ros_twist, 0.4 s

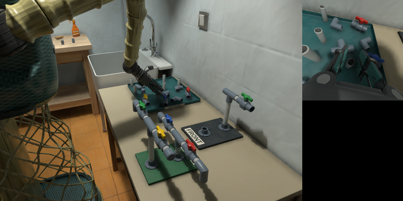R 727 80 73, 69 -15 -71, -21 -98 1, 35. Base. Camera 278 -1031 653, 30 82 -48, 94 -35 -2

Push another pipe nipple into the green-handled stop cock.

twist: {linear: {x: 0.000, y: -0.001, z: -0.019}, angular: {x: 0.00, y: 0.00, z: 0.00}}
gripper: {position: 0.035}
cmd_vel: {linear: {x: 0.000, y: 0.000}, angular: {z: 0.000}}
